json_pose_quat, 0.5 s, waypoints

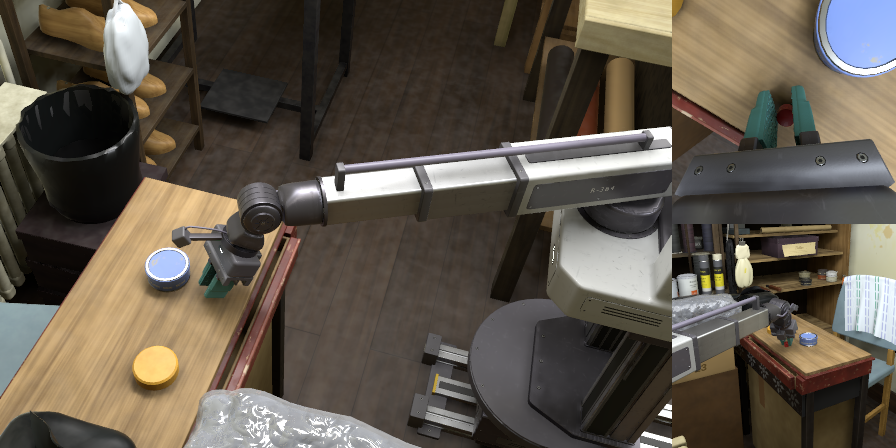R 724 373 764, 37 32 -87, 66 -75 0, 19. Base. Camera 378 1075 1796, 13 -66 -74, -96 -26 6
{"arm": {"position": [0.724, 0.373, 0.764], "rotation": [0.087, -0.905, -0.343, -0.235], "gripper": 0.019}, "base": [0.000, 0.000, 0.000]}

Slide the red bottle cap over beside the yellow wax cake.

{"arm": {"position": [0.789, 0.455, 0.769], "rotation": [0.105, -0.890, -0.363, -0.256], "gripper": 0.014}}
